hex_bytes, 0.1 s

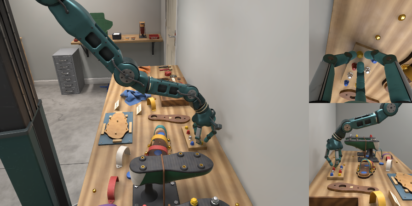R 201 610 791, 0 100 0, -100 0 5, 22, tips 0 -20 152, 17 10 152, -17 10 152. Camera 654, -1 47 88, 100 2 0

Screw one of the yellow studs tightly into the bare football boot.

802803829800800800D94800800800800800800800800800
